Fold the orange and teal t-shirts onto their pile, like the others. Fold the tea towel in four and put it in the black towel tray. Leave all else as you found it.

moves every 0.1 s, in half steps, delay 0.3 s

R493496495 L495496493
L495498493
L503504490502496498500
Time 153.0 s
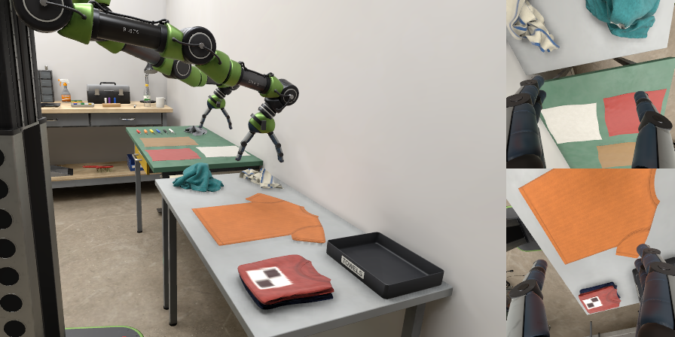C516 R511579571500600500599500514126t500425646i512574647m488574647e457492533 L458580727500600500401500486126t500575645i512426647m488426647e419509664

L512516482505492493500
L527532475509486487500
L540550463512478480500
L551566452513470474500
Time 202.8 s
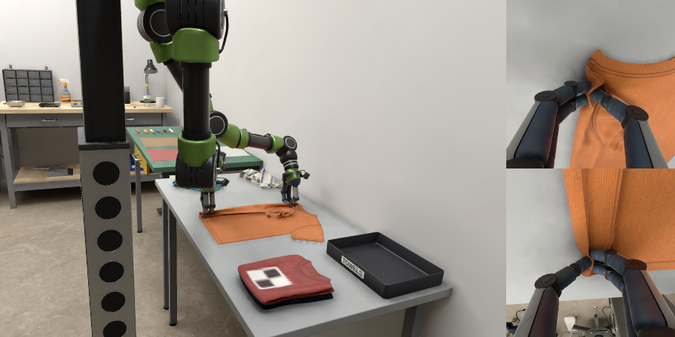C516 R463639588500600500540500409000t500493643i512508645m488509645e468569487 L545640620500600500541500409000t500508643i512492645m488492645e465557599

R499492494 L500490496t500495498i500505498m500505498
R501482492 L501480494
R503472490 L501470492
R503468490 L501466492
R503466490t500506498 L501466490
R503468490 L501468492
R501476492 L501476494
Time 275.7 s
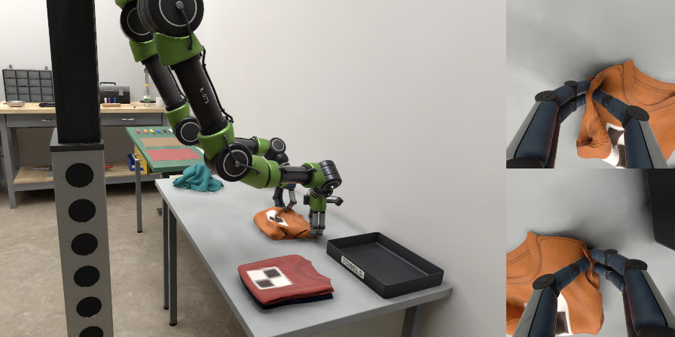C516 R559636548501600503512503401000t500491643i512509645m488509645e487562489 L537636599503600498566497425001t500509643i512492645m488492646e445561585

R472456485512494499500 L471456489493506491500
R466454486512494497500 L468454486495506491500
R462456482511494495500 L460456483495506489500
R455456479511494495500 L455454481496506486500
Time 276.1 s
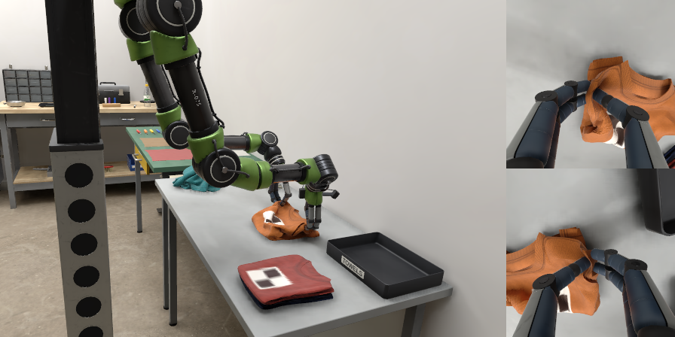C516 R555629546502599510514510401000t500492643i512509645m488509645e480565485 L533629597509599495564491423001t500509643i512492645m488492646e437564583

R453454477511494495500 L451454482496506486500
R453454477511494495500 L451454482496506486500
R453454479513494494500 L453456479497508488500
R453456479513494494500 L453456479497508488500
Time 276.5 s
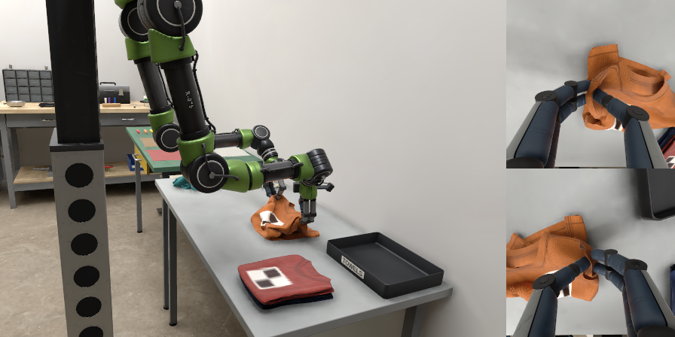C516 R549622544504599516518515403000t500492643i512509645m488509645e473567480 L528622594515599492560485422000t500510643i512492645m488492646e429567580

R455458479511494495500 L455458481497506488500
R468468484507496495500 L466468486497504490500
hold
R492492497
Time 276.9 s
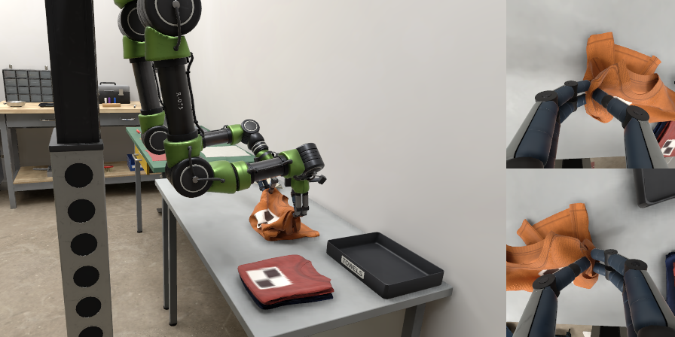C516 R542615541507597523521521405000t500492643i512509645m488509645e464569476 L521615591521597490556479420000t500510643i512492645m488492646e421568577

hold
R498500500
hold
hold
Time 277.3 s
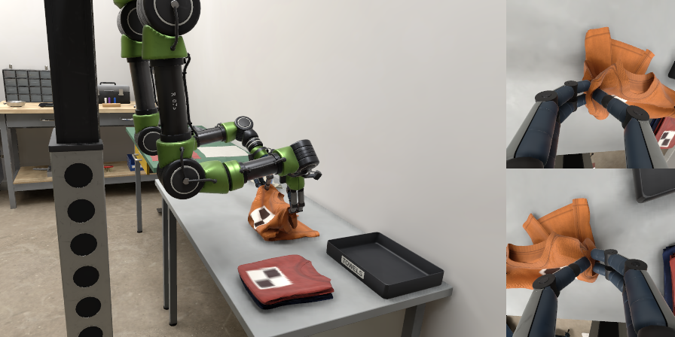C516 R539612539508596525523523405000t500492643i512509645m488509645e460569474 L517612590524596489554477419000t500510643i512492645m488492646e416569575

hold
R496498498 L496498498
hold
hold
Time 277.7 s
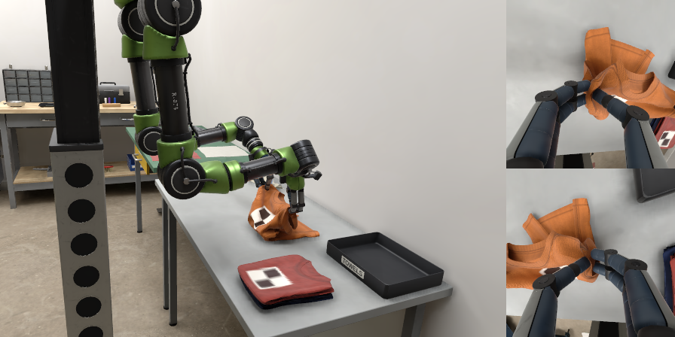C516 R539612539508596525523523405000t500492643i512509645m488509645e460569474 L518612590524596488554477419000t500510643i512492645m488492646e416569575

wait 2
R479494490505498491500 L479494490505500491500
R460490483508498481500 L460490483510502483500
R443486475511498473500 L443486475513502474500
R436484471510498469500 L436482471515502470500
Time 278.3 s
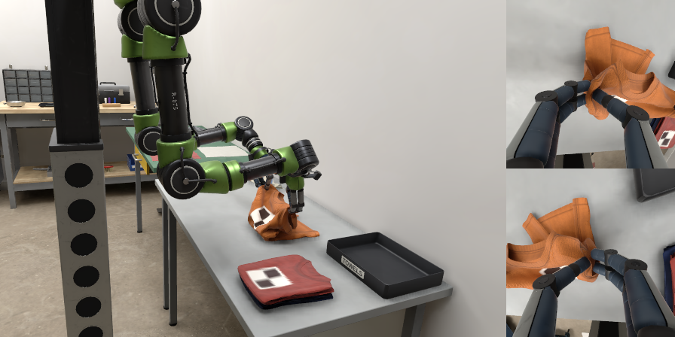C516 R539612539508596525523523405000t500492643i512509645m488509645e459569474 L517612590524596488554477419000t500510643i512492645m488492646e416569575

R434482472510498469500 L434482472515502470500
R436486473510498469500 L436486473517502470500
R439500475508498469500 L438502473519502474500
R439518475504498469500 L440518471521502475500
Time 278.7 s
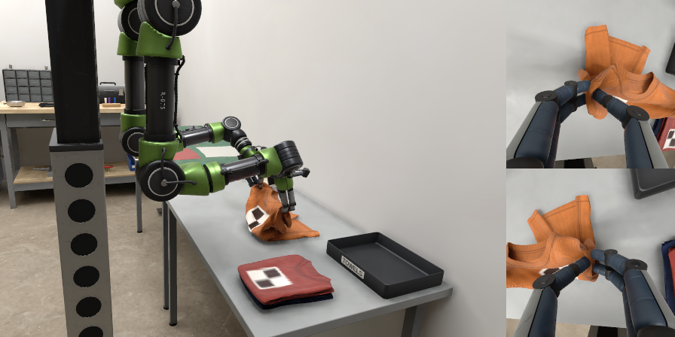C516 R531610536520593530527524407000t500492643i512509645m488509645e448569468 L510610587536593495551475417000t500510643i512492645m488492646e404569570

R436530473502498468500 L438530471521502477500
R436534471500498468500 L436534471523502477500
R434538472500498468500 L436536471523502477500
R436538471500498468500 L436538471524502479500
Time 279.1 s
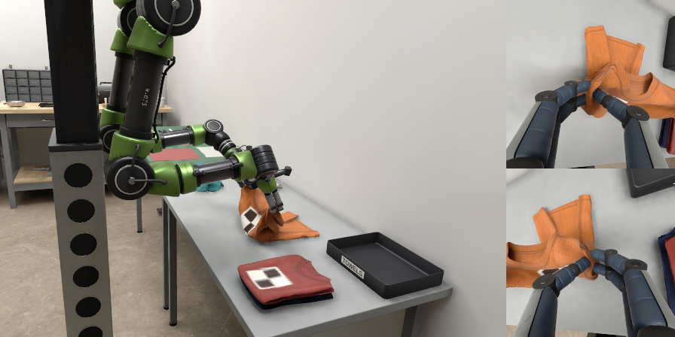C516 R522611532535587534532523408000t500492643i512509645m488509645e432566461 L501611583549587503546477414000t500510643i512492645m488492646e388567563

R438540473501498472500 L438540473520502482500
R443540475501500476500 L441542475518500484500
R445542474501500478500 L445542476514500484500
R445542476504500479500 L447542476514500484500
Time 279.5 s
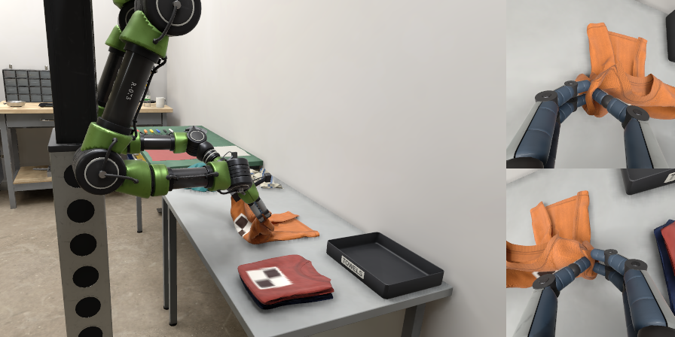C516 R513616528549580535537518409000t500492643i512509645m488509645e419561452 L492616578559580513543482411000t500509643i512492645m488492646e373561559

R445542474502500480500 L447542476512500484500
R447542476504500479500 L445542476512500484500
R447542476502500482500 L445542476512500486500
R449542476502500482500 L447540476512500486500
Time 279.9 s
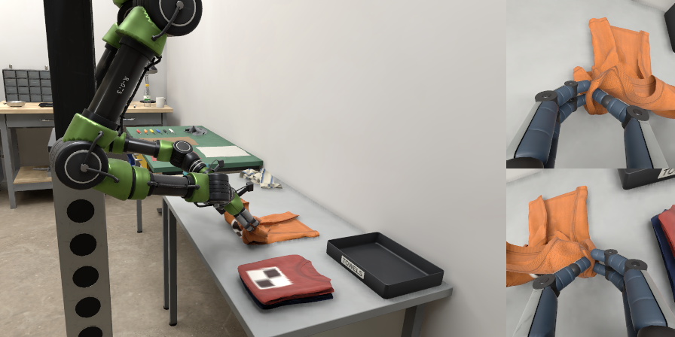C516 R504622525558573536539514409000t500492643i512509645m488509645e412555444 L483622575566573519541486410000t500509643i512492645m488492646e362556559

R455534479502500484500 L455536479511500489500
R464530482501502488500 L464530486509498491500
R473520489503502490500 L473522489507498491500
R476520489501502490500 L475520491507498493500
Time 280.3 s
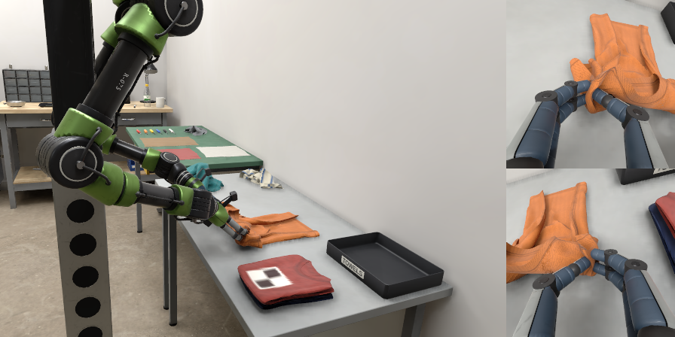C516 R496628521565566537540512409000t500492643i512509645m488509645e413551433 L475628571571566523540489409000t500509643i512492645m488492646e354552564

R480518488499500492500 L477518493
R486516488 L483514496504500500500
hold
hold
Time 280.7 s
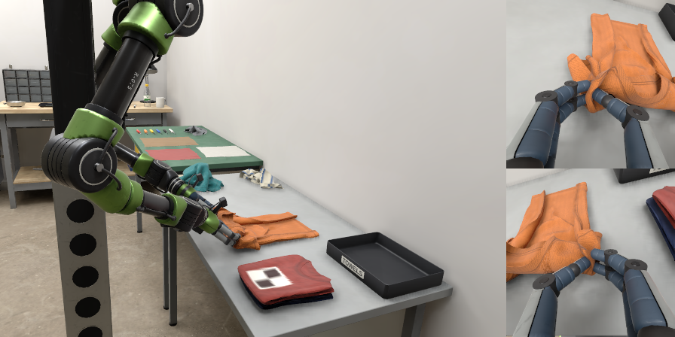C516 R492631519569561538540511409000t500492643i512509645m488509645e423550423 L471632569574562526540490409000t500509643i512492645m488492646e352550576

hold
hold
hold
hold
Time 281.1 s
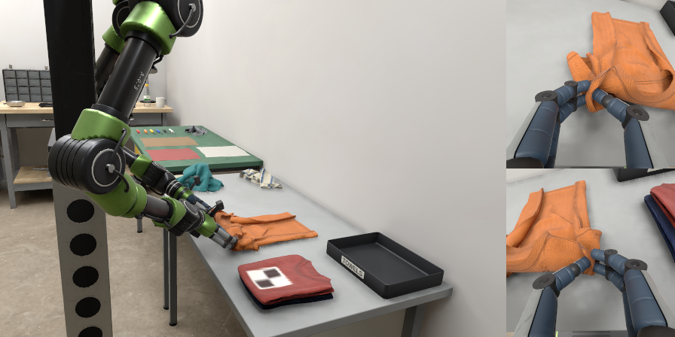C516 R490633518570561537541509409000t500492643i512509645m488509645e428549419 L469633569574561527540491409000t500509643i512492645m488492646e352550581

hold
L504500502
hold
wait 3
R500502500502500504500 L500504500496500500500
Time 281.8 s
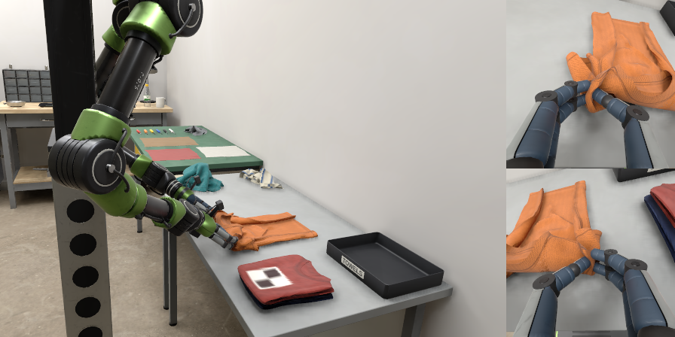C516 R490633518570561537541509409000t500492643i512509645m488509645e428549419 L469633569574561527540491409000t500509643i512492645m488492646e352550581

R500506500503500506500 L500506500494500501500
R500508500505500509500 L498508500490500501500
R498510498505500509500i500496499 L498508500490502501500t500494498
R498506496503500510500t500500499i500500499m500499500 L496506502490502503500t500499499i500500499m500501498
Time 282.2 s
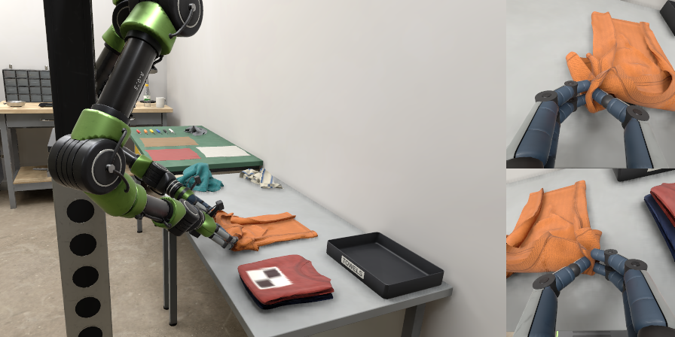C516 R490633518570561538540510409000t500492643i512509645m488509645e428549419 L470633569574562527540491409000t500509643i512492645m488492646e352550580

R499504494501498508500t500492502i500508501m500507501 L496504502t500507501i500492501m500493500
R501500494499498506500t500486503i500513502m500512502 L497500504497500504500t500513502i500487501m500487501
R503500494497498506500t500487503i500512502m500512502 L497500506497500504500t500513502i500488501m500487501
R501500494t500492501m500508501 L497498508497500504500t500508501
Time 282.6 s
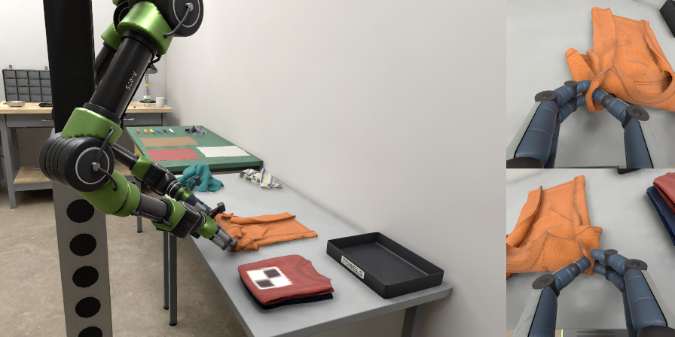C516 R490634518567563539540514409001t500491643i512509645m488509645e421550423 L469634569574563523540487409002t500510643i512491645m488491645e352550572

R503500494497500504500 L497498508497502506500
R503500492498500504500 L497498506
R503498492499500506500 L497498506499502506500
R503498492499498506500 L495500507
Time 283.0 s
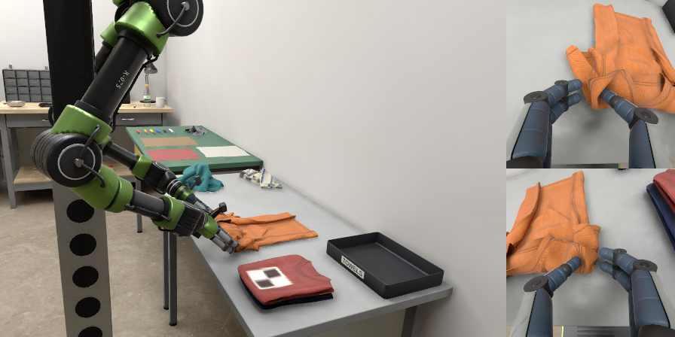C516 R490634517565566539540514409027t500477646i512521647m488521647e414549429 L469634570572565522540486410027t500523645i512479646m488479646e352550565

R501496494497498506500 L495498509499500506500
R503488496495498507500 L497488508499500508500
R505478493493498507500 L499478508499502510500
R507470493491498509500 L499470510499502512500
